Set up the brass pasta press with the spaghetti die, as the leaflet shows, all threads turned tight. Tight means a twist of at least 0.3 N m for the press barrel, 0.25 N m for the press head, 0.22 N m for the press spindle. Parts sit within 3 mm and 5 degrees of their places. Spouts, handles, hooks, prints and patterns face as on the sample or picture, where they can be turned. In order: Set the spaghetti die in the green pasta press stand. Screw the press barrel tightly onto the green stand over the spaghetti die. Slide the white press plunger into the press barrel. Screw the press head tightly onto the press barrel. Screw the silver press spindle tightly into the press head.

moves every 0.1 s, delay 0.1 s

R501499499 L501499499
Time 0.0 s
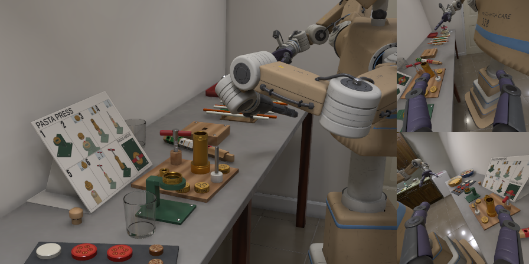C518 R560585680440525424435539565126t500426646i500574647e649530725 L540587556538538584590506457126t500575646i500426647e565562469

R501496499 L501497499
R502491500e498491500 L502491500e497499503
R502484500e498484501 L502484500e496494504
R501478500e499480501 L501478500e495488505
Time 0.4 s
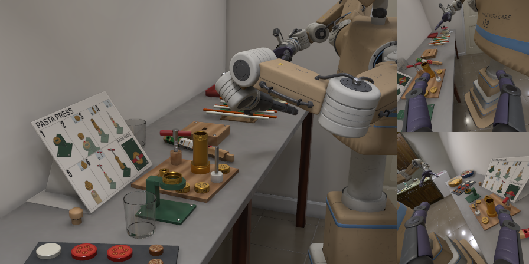C518 R560581680440525424435539565126t500426646i500574647e649526725 L540583556538538584590506457126t500575646i500426647e565560470

R501473499e502479499 L501473500e495485505
R501475499e501480499 L502475499e496485504
R502479499e500482501 L502479499e497486503
R501480499e499483502 L501480500e497485503
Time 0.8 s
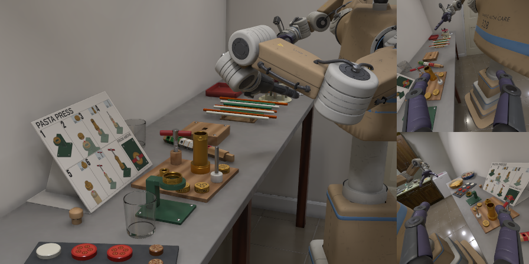C518 R560571680440525424435539565126t500426646i500574647e650517724 L540573556538538584590506457126t500575646i500426647e563554471

R501480500e499482502 L501480500e497484503
R501479500e499481501 L502479500e497484503
R502478499e499480501 L502479499e497484503
R502477499e499479501 L502478499e497483504
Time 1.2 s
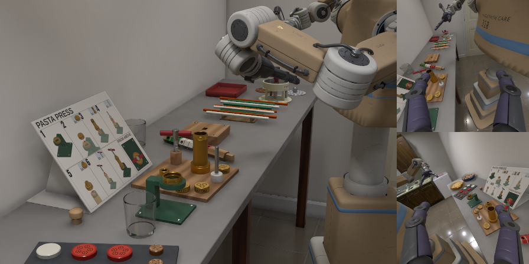C518 R560562680440525424435539565126t500426646i500574647e650508724 L540564556538538584590506457126t500575646i500426647e562547472

R501478499e499480501 L501478499e497483504
R501482499e498483502 L501482500e497485504
R501489500e497487503 L502488500e498490503
Le499496502
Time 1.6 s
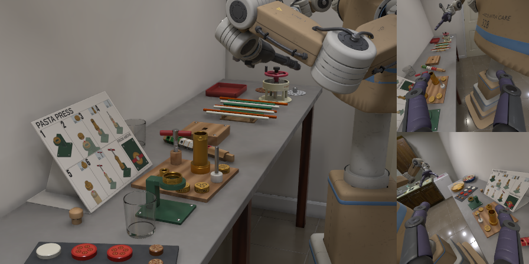C518 R560555680440525424435539565126t500426646i500574647e649500725 L540557556538538584590506457126t500575646i500426647e562541473

R502498499
hold
hold
hold
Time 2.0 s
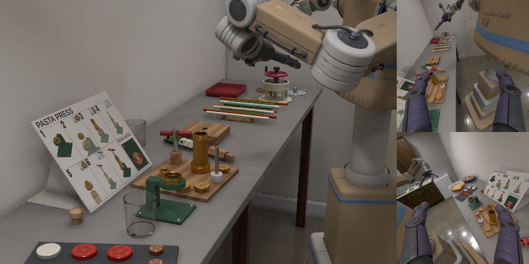C518 R560555680440525424435539565126t500426646i500574647e649500725 L540557556538538584590506457126t500575646i500426647e562541473

B501502502
B507510511
B516522525
B524533539
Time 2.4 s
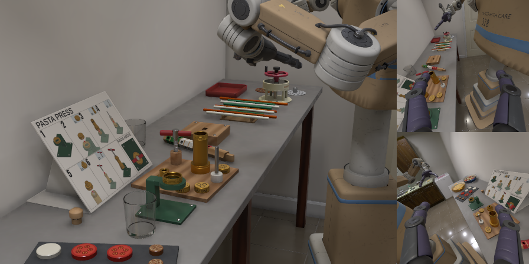C518 R554555674442524422432539562126t500426646i500574647e640500722 L539556550535539585592506460126t500575646i500426647e563541467

B528541547
B531545552
B530543549
B527538544
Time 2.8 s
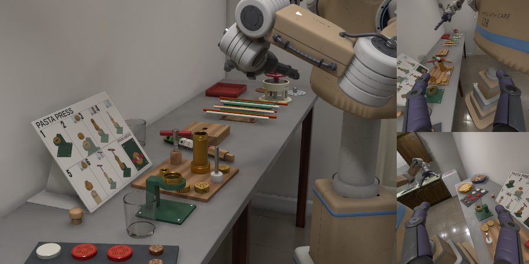C518 R530555646453525415425539553126t500426646i500574647e616500709 L531557521523538590596505473126t500575646i500426647e567541447

B520529533
B512517520
hold
hold
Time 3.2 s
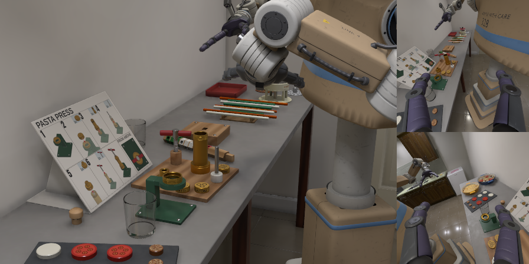C518 R519555628461525412421539547126t500426646i500574647e595499695 L531557503516538591598506481126t500575646i500426647e573541430

L501498505
hold
hold
hold
